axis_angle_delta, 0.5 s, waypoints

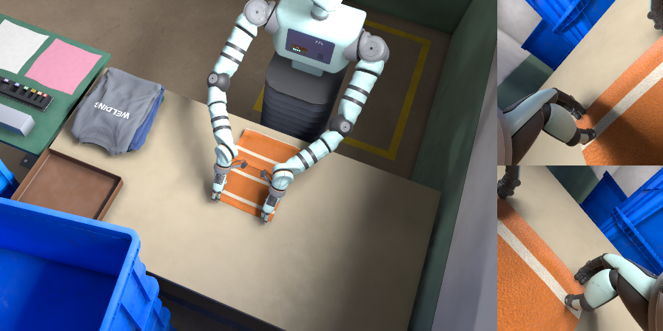R 642 -138 816, 0 0 -100, 100 0 0, 29, tips 12 19 104, 18 60 105, 3 61 106. L 648 68 816, 0 0 -100, -100 0 0, 29, tips 13 -19 105, 17 -60 106, 4 -60 106. Base. Camera 1431 209 2671, -45 -14 -88, -37 93 5

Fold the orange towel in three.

right position: 0.0 -0.1 -0.5; rotation: -0.39 0.47 -0.79 0.6; gripper: 2.9; thumb: 0.0 0.0 0.0; index: 0.0 0.0 0.0; middle: 0.0 -0.1 -0.1
left position: 0.0 0.0 -0.6; gripper: 2.9; thumb: 0.0 0.0 0.0; middle: 0.0 0.0 -0.1
base: 0.1 0.0 0.0
